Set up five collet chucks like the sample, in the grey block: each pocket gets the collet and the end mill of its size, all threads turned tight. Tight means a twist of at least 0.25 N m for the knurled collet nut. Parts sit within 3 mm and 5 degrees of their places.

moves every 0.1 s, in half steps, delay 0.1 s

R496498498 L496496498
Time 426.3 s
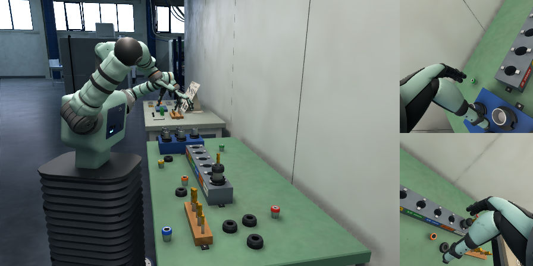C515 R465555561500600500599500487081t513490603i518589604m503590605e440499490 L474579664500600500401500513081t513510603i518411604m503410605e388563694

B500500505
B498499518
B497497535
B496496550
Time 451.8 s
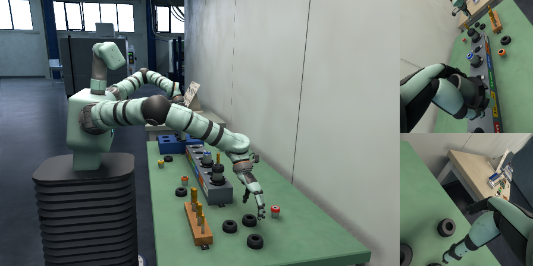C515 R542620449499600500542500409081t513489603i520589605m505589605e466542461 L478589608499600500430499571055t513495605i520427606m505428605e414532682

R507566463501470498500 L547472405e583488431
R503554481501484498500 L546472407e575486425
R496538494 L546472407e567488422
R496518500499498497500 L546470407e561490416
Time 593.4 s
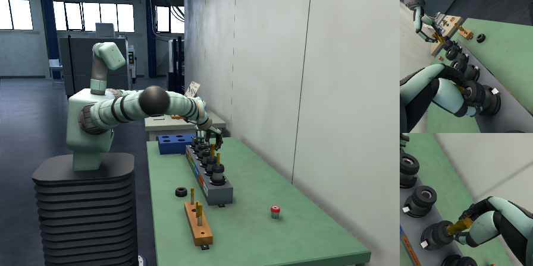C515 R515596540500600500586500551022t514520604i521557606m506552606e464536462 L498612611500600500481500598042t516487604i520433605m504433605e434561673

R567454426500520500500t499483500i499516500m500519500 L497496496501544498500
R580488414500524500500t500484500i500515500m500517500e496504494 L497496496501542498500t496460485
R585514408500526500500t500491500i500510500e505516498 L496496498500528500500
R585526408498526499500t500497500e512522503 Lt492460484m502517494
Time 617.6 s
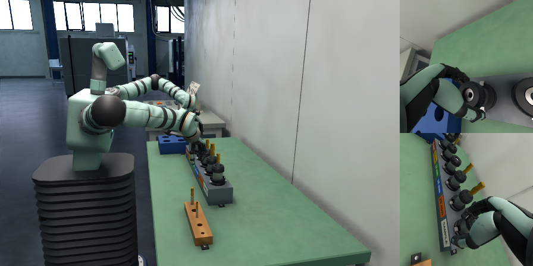C515 R496603508500600501555499584037t513515605i520564605m506564605e435539437 L493611634487597478447474419061t512498605i520425605m506424605e432540672

R484560437497484501500
R490546462497490501500
R495526482498494499500
hold
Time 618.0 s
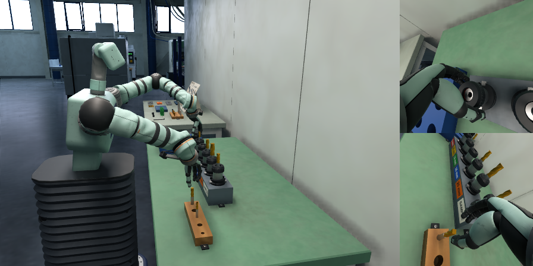C515 R493617493500600500544500590037t513515605i520564605m506564605e430541435 L493610634489597477456474414061t512498605i520425605m506424605e433539670

hold
hold
R497496501
hold
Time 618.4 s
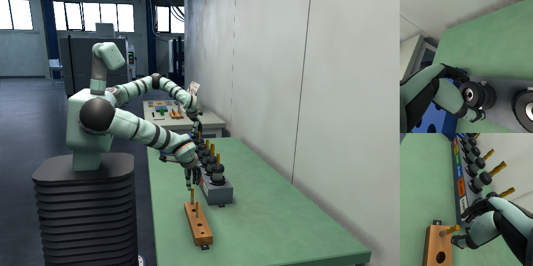C515 R493618492500600500543500590037t513515605i520564605m506564605e430541435 L493610634488597477455474414061t512498605i520425605m506424605e433539670

L496498505
hold
hold
L499498502
hold
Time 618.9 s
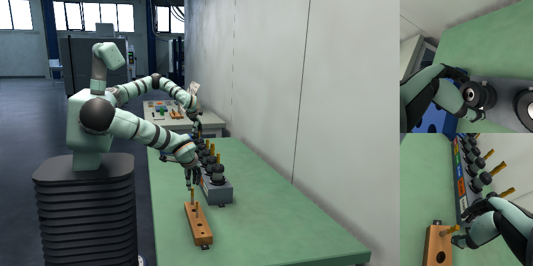C515 R493618492500600500543500590037t513515605i520564605m506564605e430541435 L493610634488597477455474414061t512498605i520425605m506424605e433539671

hold
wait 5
R498496504
R497496505
hold
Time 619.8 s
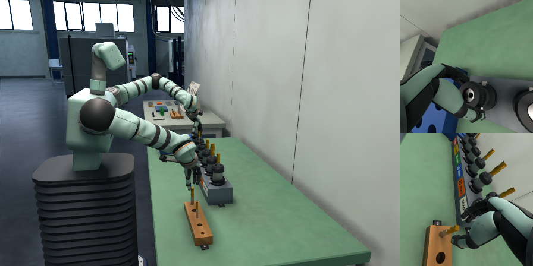C515 R493618492500600500543500590037t513515605i520564605m506564605e431541435 L493611635488597477455474414061t512498605i520425605m506424605e433539671

hold
hold
R497516501t500506500i500495500m500495500 L498498499500502500500t500496500i500506500m500506500
R496534503 L498500499500504500500t500490500i500511500m500511500
R496538503i500495500m500495500 L499500502500504500500t500489500i500505500m500507500
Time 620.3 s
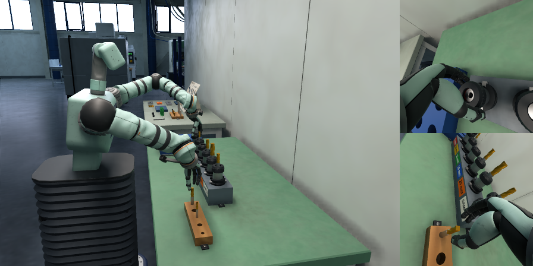C515 R493620492500600500543500590035t513516605i520563605m506563605e431541435 L493611634488597477455474415059t512497605i520426605m506425605e433539670

R496534503500500500500t500505500i500495500m500495500 L499498502500510500500t500497500i500505500m500505500
R496526503t500505500i500495500m500495500 L498496499500534500500t501494500
R497520501i500495500m500495500 L500498500498562499500t501477496i499512498m499511497
R497510501t500504500i500495500m500495500 L501498498498586499500t503463489i498519496m499518494
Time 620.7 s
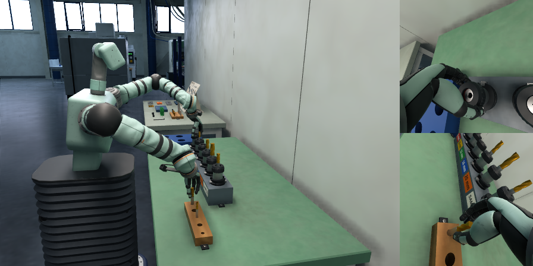C515 R493628493500600500543500590021t513522605i520556605m506556605e435544436 L493611634485597479444474421048t513492605i520432605m506431606e432540672

Rt499505500i500495500m500495500 L499496497500604500500t503459487i498520496m500520494
Rt499505500i500495500m500495500 L499496497500610500500t503458485i498522495m500522493
Rt500505500i500495500m500495500 L499496497498610499500t502461487i498521495m500520494
Rt500505500i500495500m500495500 L499498497497612501500t501467490i497518496m500517495
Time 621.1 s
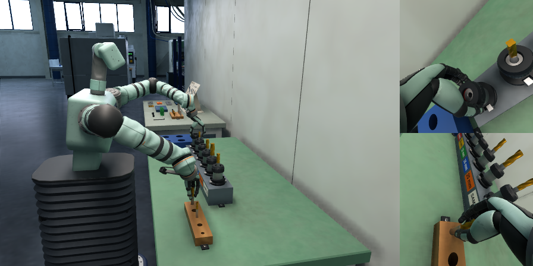C515 R493630493500600500543500590010t513528605i520550605m506550605e435545436 L493611634475597496405474480044t514490605i521434605m505433605e426547679

Rt500501500i500495500m500499500 L497498496499612502500t500474494i497514498m501514497
Rt500503499i499498500m500498499 L497496496500610500500t499482497i498510499m501510498
Rt501507498i499498499m499496498 L496496498499610502500t498486498i499508499m501507499
Rt501512496i499497498m499495497 L496496500499612502500t498490499i499506500m500506500
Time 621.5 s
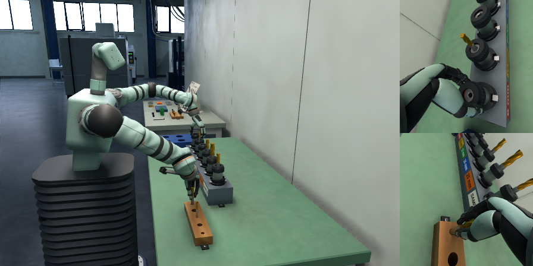C515 R493630493500600500543500590006t513528605i521546606m506548606e435545436 L493611634480597516423474558045t514491605i520434605m505433605e424553681

R499494502t501510497m499495498 L496498500499612502500t497491499i499505499m500505499
R499480502 L494498499499610502500t497486498i498508499m500508498e536518471
R498460504 L495498502502610501500t498477496i498513498m500512497
R499436511500502500500 L495496502502612501500t500466491i498518496m500517495
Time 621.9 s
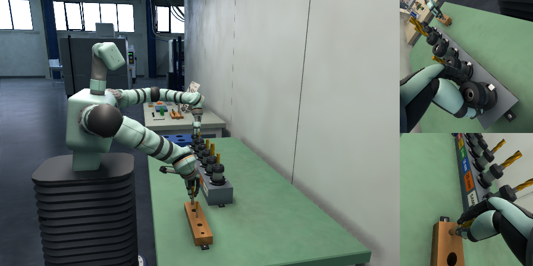C515 R493628493500600500543500590004t513531605i521547605m505548605e435545436 L493611634499597525493475597046t514491604i521433605m505433605e429559677

R500418522500504500500 L495496502502612501500t500465490i498519496m500518495
R504414555500508500500t500510497i498496499 L496498503502612501500t500466491
R507422590500514500500t500511496i498495498m500494497e532490516 L496496505502612501500t499468492i497517497m500517496
R511436610500518500500e559492529 L497496505503612499500t499471493i497515497m500515496
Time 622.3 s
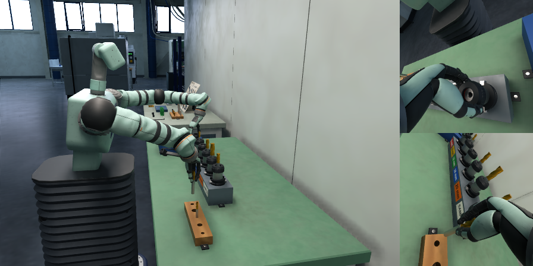C515 R493612499500600500547500589004t513531605i520547605m505548606e432540435 L493611634518597517568475569044t513490604i521434605m505433605e437561670

R511446619502522501500 L498496504503612499500t499476495i498513498m500513497
R512454622502522501500 L498496504503610499500t499481497i498511499m500511498e516492481
R511458623500522500500 L500496504501612498500t499484498i499510499m500509498e506482492
R511458623501522498500 L501496503501612498500t499485498i498509499e504480495
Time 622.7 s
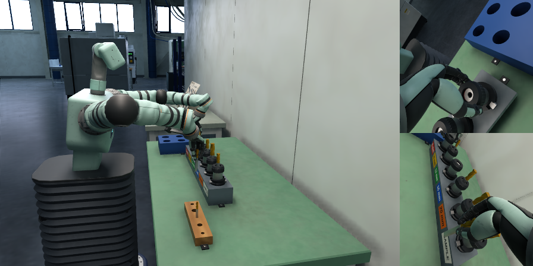C515 R496601525500600499559501581004t513531604i520547605m505547605e447539444 L492611634525597497597475494045t512490605i521433605m505433605e441561665

R511458623503522499500 L501498503503612499500t499486498e499490502
R509458622503522499500 L502498501501612498500t500480497i498512499m500512498
R509460622503522499500 L502496501501612498500t500473494i498515497m500515496
R510462625502522501500 L503496499499612497500t501469493i498517497m500517496
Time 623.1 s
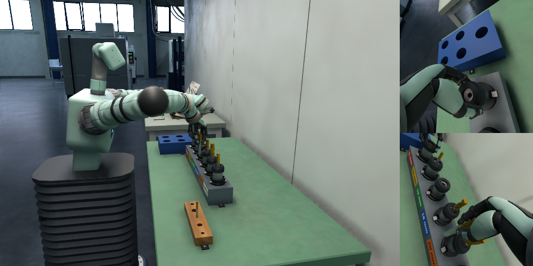C515 R499592552500600499572500570004t513531604i520547605m505547605e465535464 L493611635515597479558475423045t512490604i520433605m505432605e440560667

R511468623500522500500e540472631 L503498499499602497500
R509484614501520498500e527478627 L498496499501562498500t502470493i498516497m500516496
R506500597503518499500e520500610 L496496498501522498500t502472494i498515497m500515496
R502518563503512499500e514514576 Lt500474495i498512498m501512497
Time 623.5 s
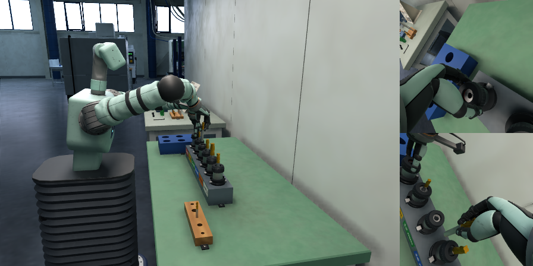C515 R502586579500600499582501557004t513531604i520547605m505547605e474529492 L493611635499597475495475403044t512491605i520434605m505434605e435571670

R500534531 Lt500477496i498511498m501511497
R500522509502502501500 Lt500478496i498510498m501510497
R498506499 Lt499479497m500509498
Lt499480497i499510499
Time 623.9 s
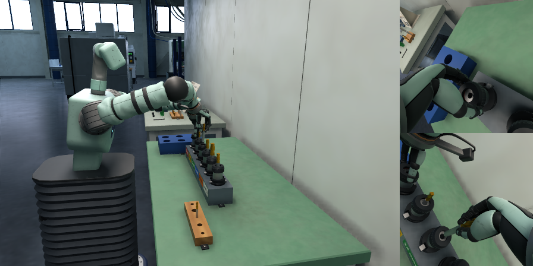C515 R503591588500600500585500552004t513531604i520547605m505547605e476531503 L493611635499597475493475403045t512491605i520434605m506433605e435572670

Lt500478496i499511498m500511497
Lt500476495i498512498m500512497
Rt499511496 Lt500474495i498513498
Lt500473495m500513497
R497496496
